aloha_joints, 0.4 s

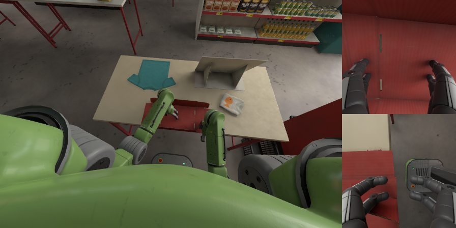R joints -6 -30 27 110 124 136 -47, 322 -193 29, 0 -8 -100, -100 -1 0, 42, tips 18 -29 131, 18 29 130, -18 29 131, -18 -29 131. L joints -19 -23 59 59 39 -117 152, 429 74 15, 1 0 -100, 7 -100 0, 126, tips 18 74 147, 18 -74 146, -18 -74 147, -18 74 147. Torso joints 756. Base. Camera 89 6 781, 42 5 -91, 11 -99 0
[-0.339, -0.403, 1.036, 1.029, 0.678, -2.033, 2.657, 1.00, 0.018, 0.074, 0.147, 0.018, -0.074, 0.146, -0.018, -0.074, 0.147, -0.018, 0.074, 0.147, -0.097, -0.530, 0.472, 1.917, 2.168, 2.379, -0.828, 0.33, 0.018, -0.029, 0.131, 0.018, 0.029, 0.130, -0.018, 0.029, 0.131, -0.018, -0.029, 0.131, 0.756, 0.000, 0.000, 0.000]

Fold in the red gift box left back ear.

[-0.339, -0.398, 1.013, 1.021, 0.666, -2.009, 2.642, 0.93, 0.018, 0.071, 0.147, 0.018, -0.071, 0.148, -0.018, -0.066, 0.150, -0.018, 0.069, 0.149, -0.136, -0.482, 0.454, 1.896, 2.237, 2.382, -0.769, 0.33, 0.018, -0.029, 0.131, 0.018, 0.028, 0.130, -0.018, 0.028, 0.131, -0.018, -0.029, 0.131, 0.756, 0.000, 0.000, 0.000]
